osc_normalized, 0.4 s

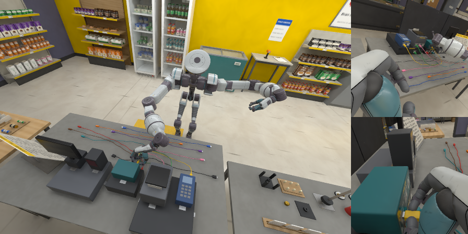R 1057 -267 106, 58 -10 -81, -16 -99 1, 3, tips 22 41 133, 27 73 136, 9 56 78. L 439 520 346, -20 -73 -65, -97 26 1, 10, tips 24 -36 133, 26 -80 135, 9 -55 93. Base. Camera 1491 18 1013, -74 -9 -67, -20 98 9

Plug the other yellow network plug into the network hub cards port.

[0.031, 0.003, 0.000, 0.000, 0.000, 0.000, 1.00, 0.000, 0.000, 0.000, 0.000, 0.000, 0.000, 0.000, 0.000, 0.000, 0.000, 0.000, 0.000, 0.000, 0.000, 0.000, 0.83, 0.000, 0.000, 0.000, 0.000, 0.000, 0.000, 0.000, 0.000, 0.000, 0.000, 0.000, 0.000]
